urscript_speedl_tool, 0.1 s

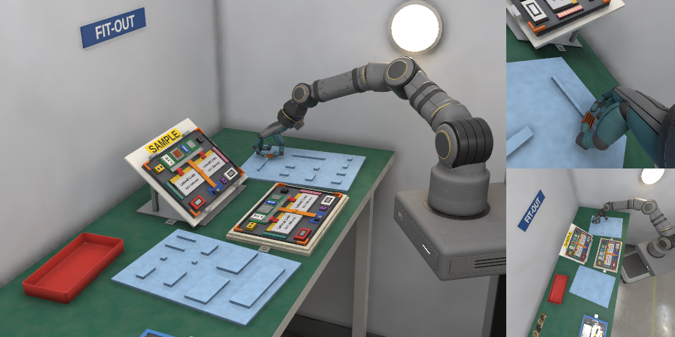R 27 749 1752, -1 100 -5, -98 0 19, 14, tips 14 21 91, 14 58 92, 5 36 62. Base. Camera 764, -1 41 91, 100 3 0

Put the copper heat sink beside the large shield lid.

speedl(in_tool([0.000, 0.000, 0.000, 0.00, 0.00, 0.00]), a=5)
rq_move(234)
set_thumb([0.000, 0.000, 0.000])
set_index([0.000, 0.000, 0.000])
set_middle([0.000, 0.000, 0.000])
set_base([0.000, 0.000, 0.00])
